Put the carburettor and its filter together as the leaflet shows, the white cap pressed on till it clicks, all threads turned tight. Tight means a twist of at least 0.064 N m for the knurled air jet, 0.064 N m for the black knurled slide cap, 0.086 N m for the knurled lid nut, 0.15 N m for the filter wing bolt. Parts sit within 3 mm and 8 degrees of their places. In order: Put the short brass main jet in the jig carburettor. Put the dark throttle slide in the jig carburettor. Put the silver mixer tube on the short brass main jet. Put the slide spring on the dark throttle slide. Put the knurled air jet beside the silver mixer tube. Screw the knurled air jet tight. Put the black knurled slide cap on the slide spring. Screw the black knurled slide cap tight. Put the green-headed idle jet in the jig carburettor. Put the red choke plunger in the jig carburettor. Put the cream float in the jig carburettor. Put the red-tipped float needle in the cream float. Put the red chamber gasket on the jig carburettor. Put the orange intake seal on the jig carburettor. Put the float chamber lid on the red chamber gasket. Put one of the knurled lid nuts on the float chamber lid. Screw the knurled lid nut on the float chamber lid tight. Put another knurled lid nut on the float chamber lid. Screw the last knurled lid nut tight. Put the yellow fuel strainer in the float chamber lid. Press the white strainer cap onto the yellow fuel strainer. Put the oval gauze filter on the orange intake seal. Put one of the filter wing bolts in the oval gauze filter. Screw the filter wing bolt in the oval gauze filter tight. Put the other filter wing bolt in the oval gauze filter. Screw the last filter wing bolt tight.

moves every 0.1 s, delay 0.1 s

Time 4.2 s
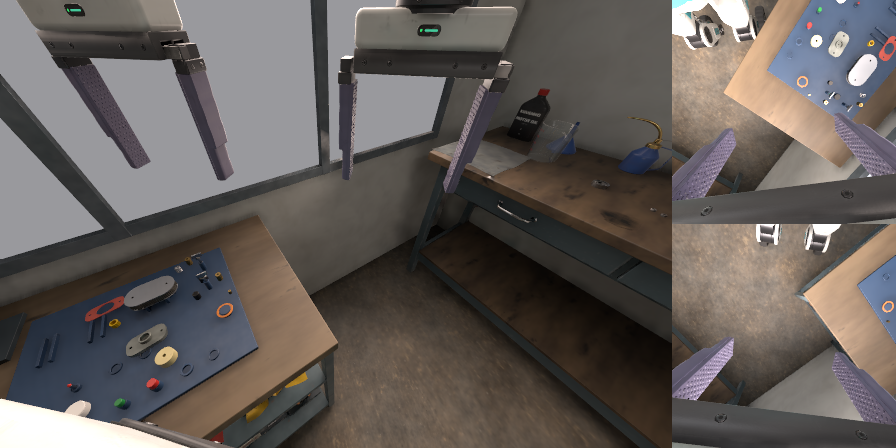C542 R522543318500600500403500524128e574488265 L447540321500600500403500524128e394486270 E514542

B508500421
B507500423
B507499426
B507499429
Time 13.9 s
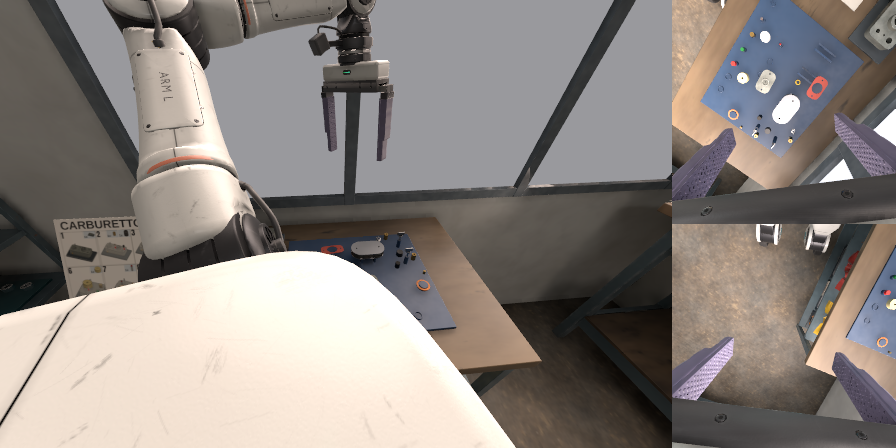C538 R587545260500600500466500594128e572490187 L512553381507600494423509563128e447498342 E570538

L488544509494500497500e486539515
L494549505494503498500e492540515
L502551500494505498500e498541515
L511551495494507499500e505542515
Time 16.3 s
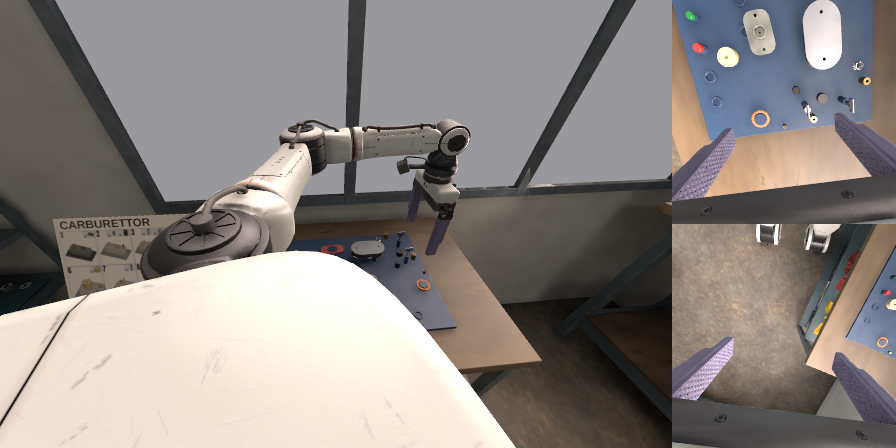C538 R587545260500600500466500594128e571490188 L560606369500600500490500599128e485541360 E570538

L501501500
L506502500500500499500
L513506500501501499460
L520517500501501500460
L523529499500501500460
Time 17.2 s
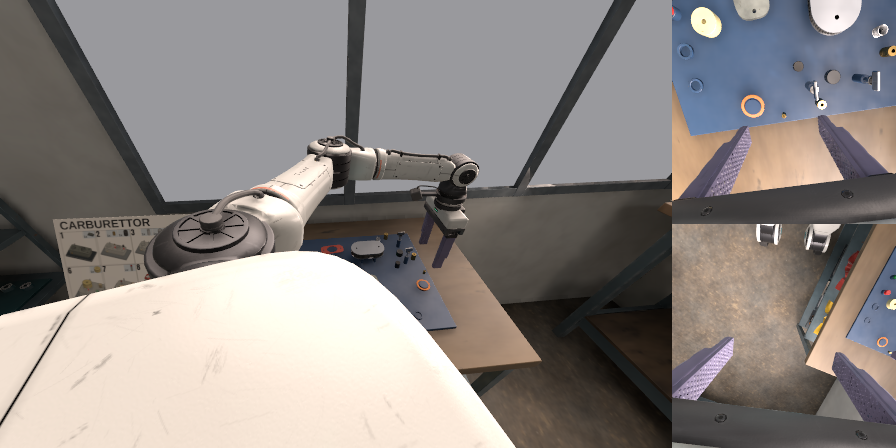C538 R587545260500600500466500594128e571490187 L572626368500600500492500600076e497547357 E570538

L502527500501501500460
L501515500500500500471
L500506500
hold
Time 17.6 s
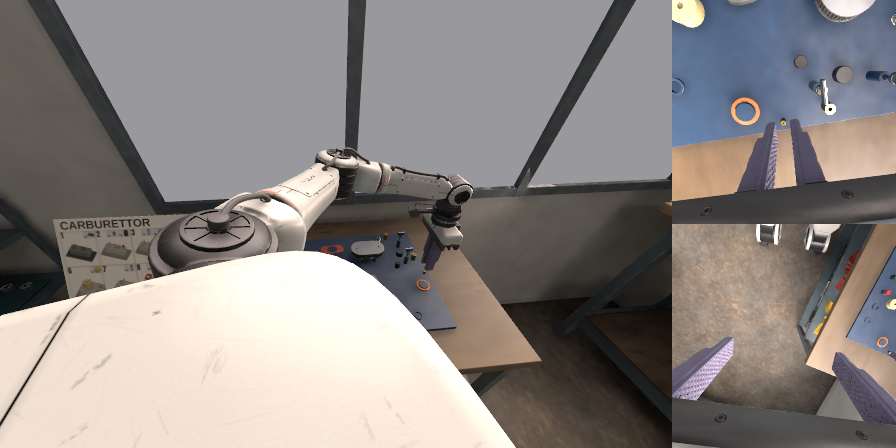C538 R587545260500600500466500594128e571490187 L572636369500600500493500600018e500552355 E570538

hold
L500504500500501500500
L500509500
L500513500
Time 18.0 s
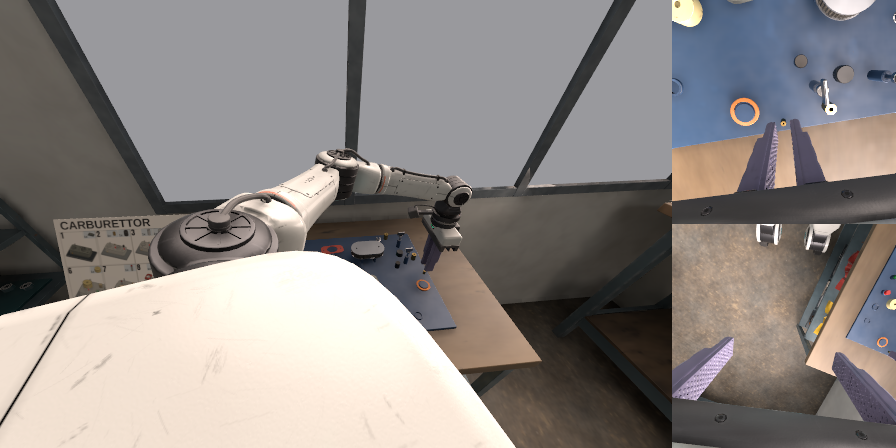C538 R587545260500600500466500594128e572490188 L573638369500600500493500600018e500552355 E570538

L500514500
L500511500
L499507500
L500503500
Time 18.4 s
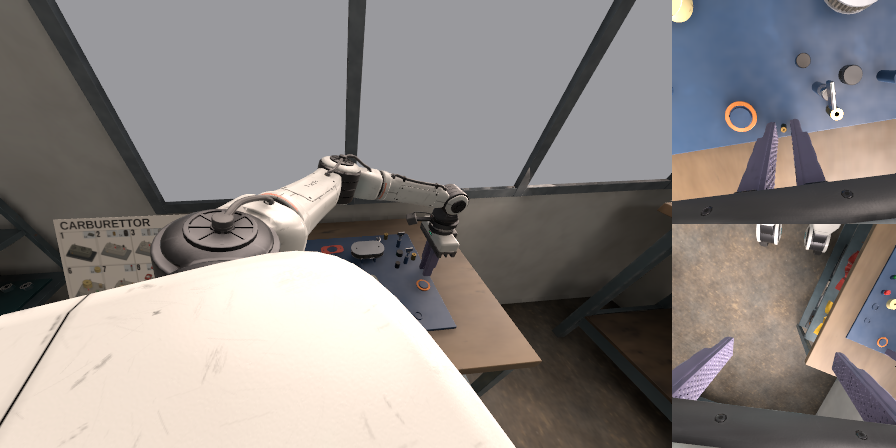C538 R587545260500600500466500594128e572490187 L572643368500600500493500600018e501555355 E570538

hold
L500500500
L500500500500500500497
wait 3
L500500500500500500497
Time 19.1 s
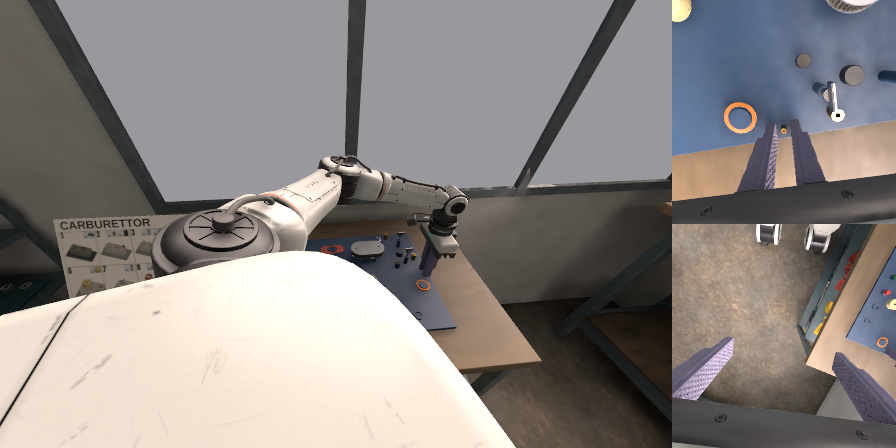C538 R587545260500600500466500594128e572490188 L572644368500600500493500600017e502555354 E570538

L500500500500500500497
L500500500500500500497
L500500500500500500497
hold
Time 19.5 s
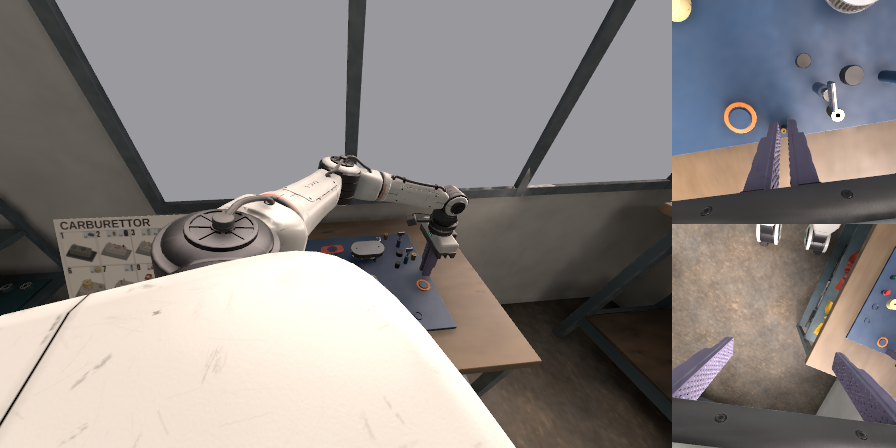C538 R587545260500600500466500594128e572490188 L572644368500600500493500600011e502555354 E570538

L500500500500500500497
hold
hold
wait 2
L499494500
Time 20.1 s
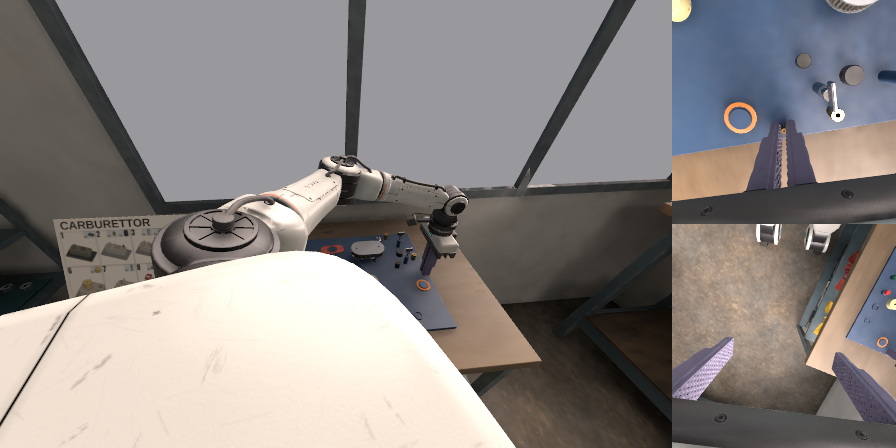C538 R587545260500600500466500594128e572490188 L572644368500600500493500600007e502555354 E570538

L496487500
L485481501
L471478503
L460479504
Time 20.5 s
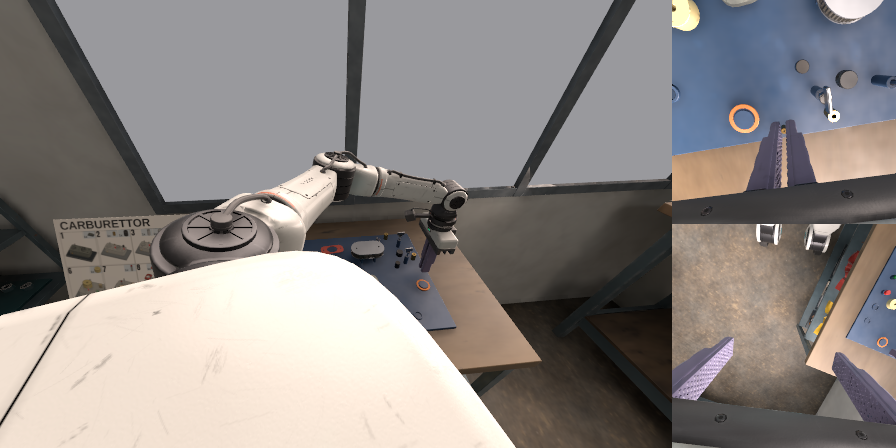C538 R587545260500600500466500594128e571490188 L569638369500600500494500600007e497553356 E570538

L453482504
L451485505
L450487505
L449489506
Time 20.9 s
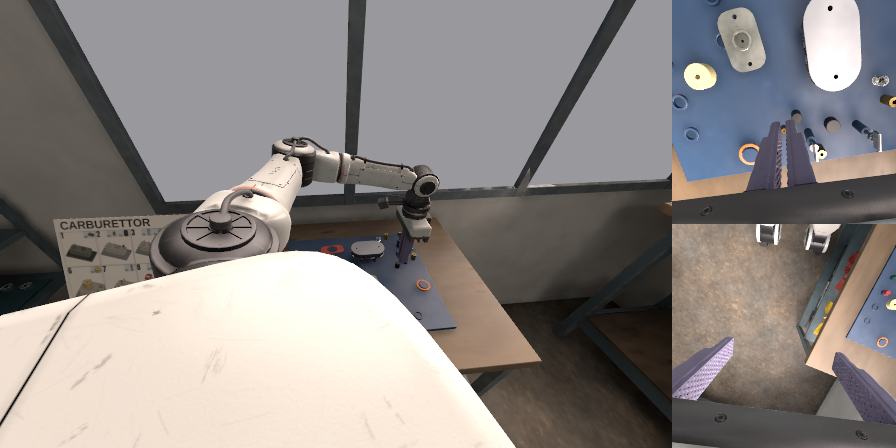C538 R587545260500600500466500594128e572490188 L550630371501600501493499600007e476548360 E570538

L449490507
L449491507
L450492508
L450492509
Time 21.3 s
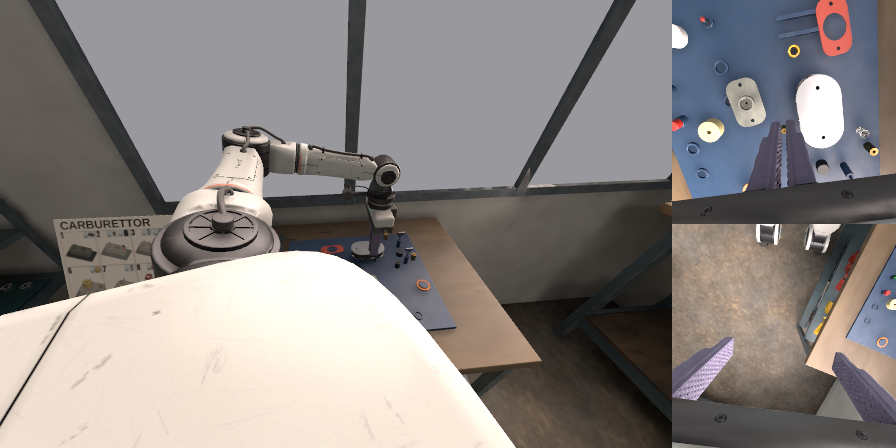C538 R587545260500600500466500594128e572490187 L527625374501600501493500600007e455542358 E570538

L450493509e459490483
L449494510e461492480
L450494511e465492479
L450494511e468492478
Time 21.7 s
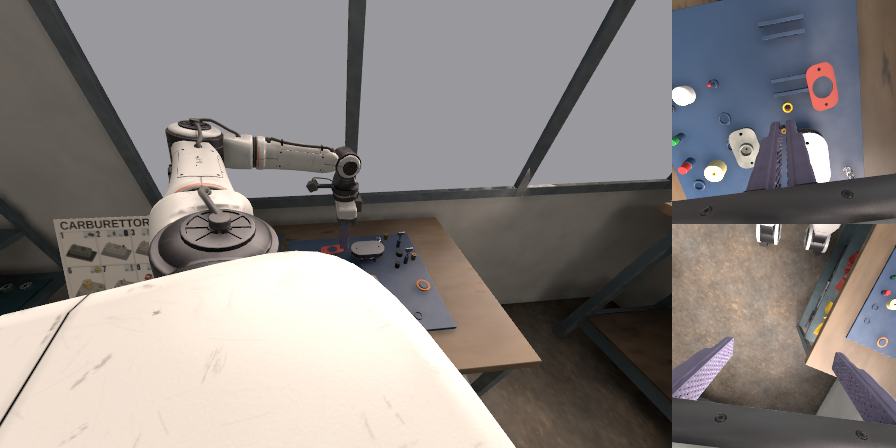C538 R587545260500600500466500594128e572490188 L505622378501600500494500600007e436537350 E570538

L450495512
L450496513
L450496513
L450496514
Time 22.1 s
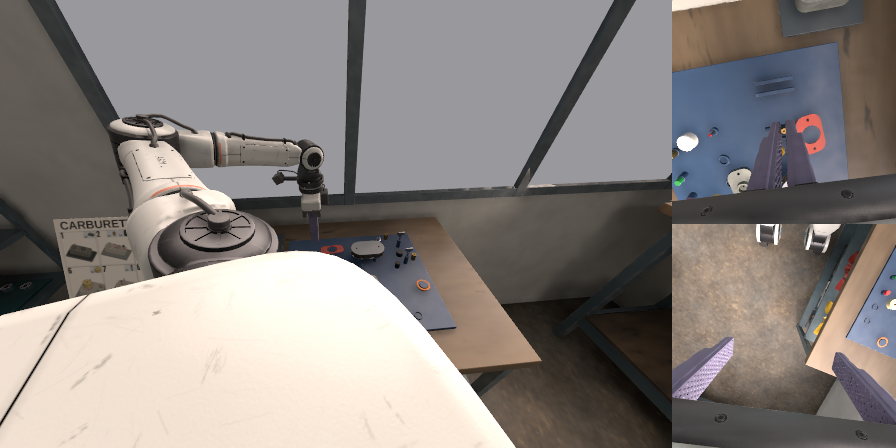C538 R587545260500600500466500594128e572490188 L482620384501600500494500600007e423533340 E570538

L450497514e483498481
L450497515e485502483
L451498516
L451499516
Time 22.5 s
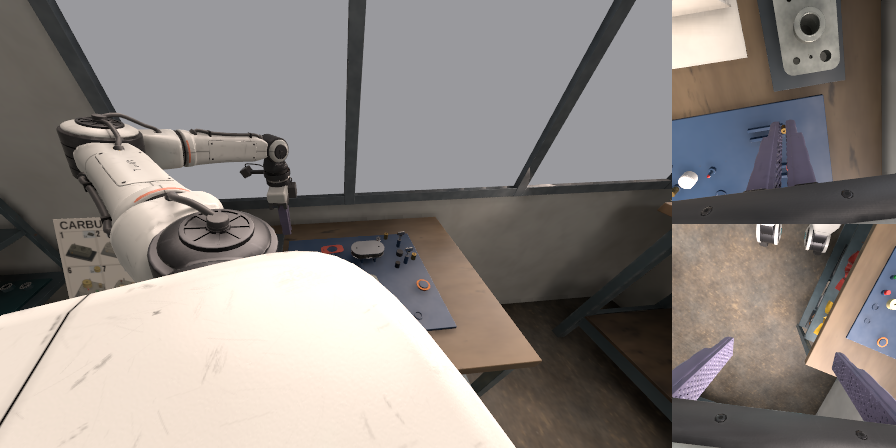C538 R587545260500600500466500594128e572490188 L460618390500600500494500600007e415532332 E570538

L451500517
L451501518
L452503518
L457506517
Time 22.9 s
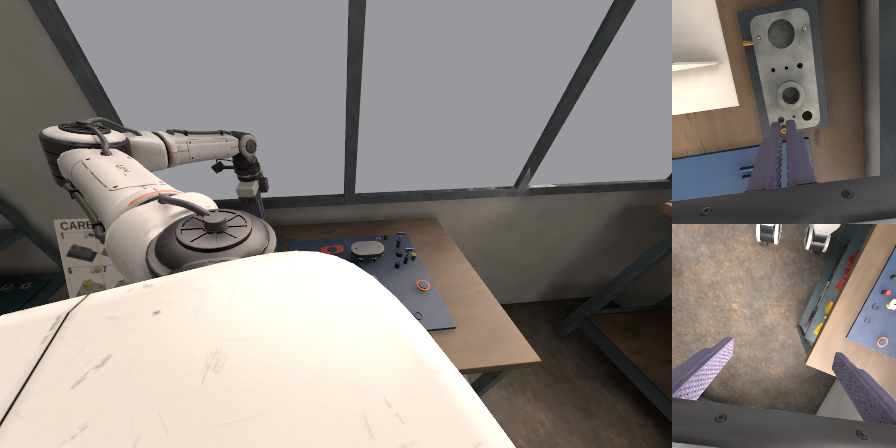C538 R587545260500600500466500594128e572490187 L438618398501600500493500600007e413533329 E570538

L464509515
L477510509
L491510504
L498507501
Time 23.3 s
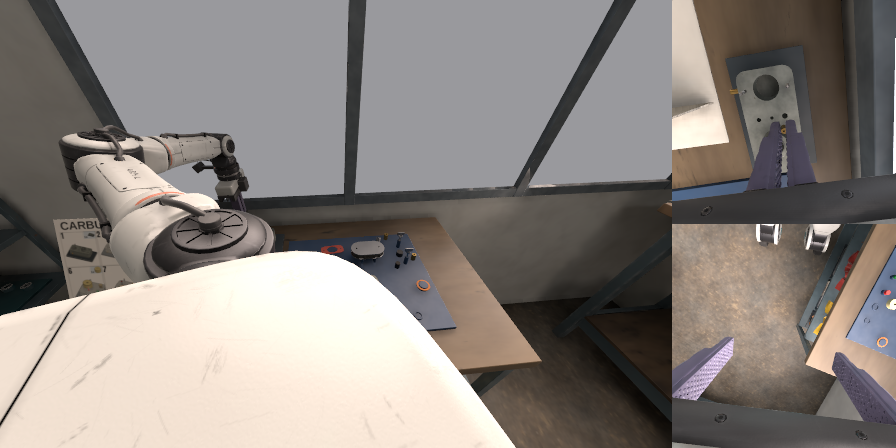C538 R587545260500600500466500594128e572490187 L422622404501600500493500600007e415537331 E570538

hold
hold
hold
L500504501
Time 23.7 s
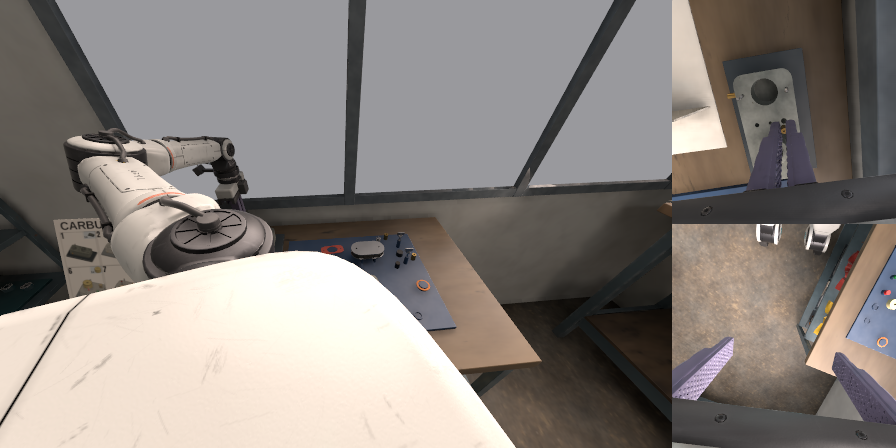C538 R587545260500600500466500594128e572490187 L422624404500600500494500600007e415537332 E570538

L499508501500501500500
L500510500500502500500
L500509500500502500500
L500505500
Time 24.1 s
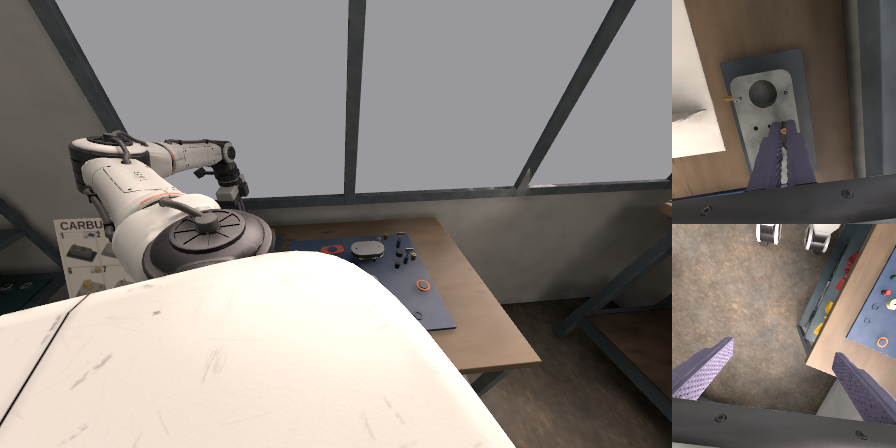C538 R587545260500600500466500594128e572490187 L421627404500600500495500600007e415539332 E570538

L500502500
hold
hold
L500502500
L500505500
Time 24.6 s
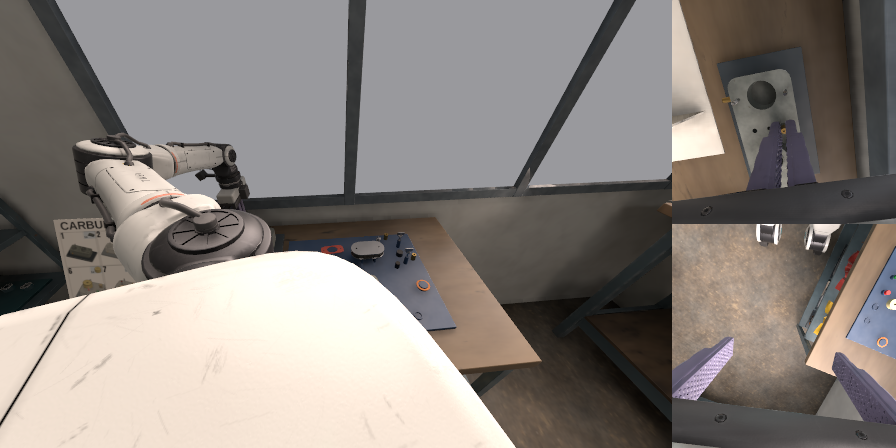C538 R587545260500600500466500594128e572490187 L421628404500600500496500600007e416539332 E570538

L501505500
L500505500
L500504500
L499505500
